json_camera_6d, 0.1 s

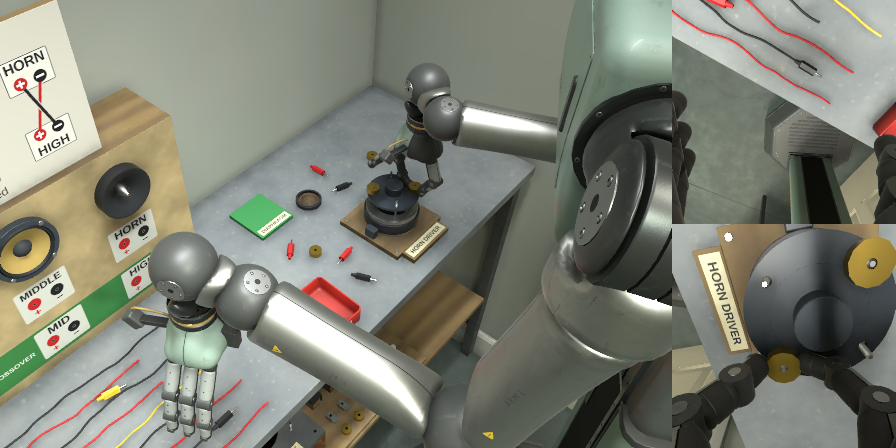R 155 -78 1318, -1 69 73, -68 -53 50, 19, tips 0 -19 144, 23 96 135, 0 17 146, -23 96 135. L -171 209 906, -1 69 72, 25 -70 67, 126, tips 0 76 145, 23 -74 147, 0 -74 147, -23 -74 147. Base. Camera 1001, 1 -69 -72
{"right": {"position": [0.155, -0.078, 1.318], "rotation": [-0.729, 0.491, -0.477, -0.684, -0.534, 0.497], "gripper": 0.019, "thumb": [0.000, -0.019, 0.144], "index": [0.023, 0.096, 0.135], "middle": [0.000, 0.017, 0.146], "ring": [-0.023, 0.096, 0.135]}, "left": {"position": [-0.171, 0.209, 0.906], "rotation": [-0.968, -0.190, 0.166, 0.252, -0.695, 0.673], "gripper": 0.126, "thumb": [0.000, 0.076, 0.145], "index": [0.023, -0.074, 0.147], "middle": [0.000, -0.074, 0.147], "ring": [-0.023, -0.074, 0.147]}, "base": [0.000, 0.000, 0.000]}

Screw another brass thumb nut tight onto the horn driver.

{"right": {"position": [0.157, -0.079, 1.317], "rotation": [-0.881, 0.337, -0.331, -0.472, -0.641, 0.605], "gripper": 0.003, "thumb": [0.000, 0.006, 0.132], "index": [0.023, 0.089, 0.140], "middle": [0.000, -0.020, 0.125], "ring": [-0.023, 0.089, 0.140]}, "left": {"position": [-0.171, 0.208, 0.906], "rotation": [-0.968, -0.189, 0.167, 0.252, -0.695, 0.674], "gripper": 0.126, "thumb": [0.000, 0.076, 0.145], "index": [0.023, -0.074, 0.147], "middle": [0.000, -0.074, 0.147], "ring": [-0.023, -0.074, 0.147]}, "base": [0.000, 0.000, 0.000]}
